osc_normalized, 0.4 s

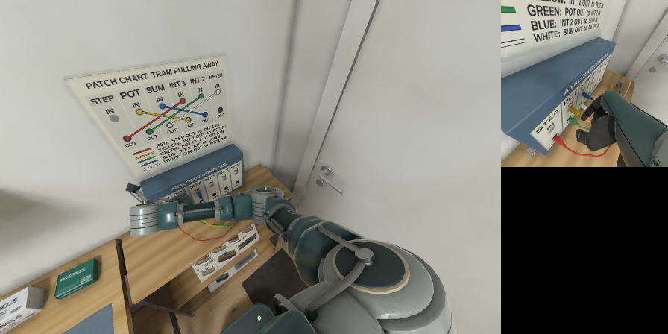R 536 18 168, 39 17 -90, 29 -96 -6, 9, tips 14 30 124, 15 64 126, 6 43 72, -10 40 65, -22 40 58. Base. Camera 105 -27 735, 59 -38 -71, -54 -84 0

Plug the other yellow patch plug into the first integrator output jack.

[-0.023, -0.266, 0.031, -0.250, 0.103, 0.365, 0.82, 0.000, 0.000, 0.000, 0.000, 0.000, 0.000, 0.005, 0.000, 0.008, 0.001, 0.000, 0.010, 0.004, 0.000, 0.008, 0.000, 0.000, 0.000]
